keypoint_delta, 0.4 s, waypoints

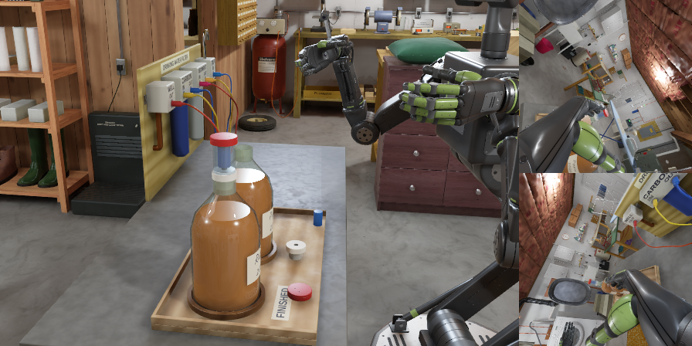R 167 174 1449, 14 -16 -98, -93 32 -19, 96, tips 15 -12 123, 21 106 124, 4 106 125, -13 107 122, -28 104 102. L 278 159 921, -86 -14 50, 52 -16 84, 96, tips 15 12 123, 21 -106 124, 4 -106 125, -13 -107 122, -28 -104 102. Camera 585, 0 34 94, 100 -1 0

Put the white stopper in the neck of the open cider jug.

L500500500494502492505499509i496500500m500544485r500542494l502524507
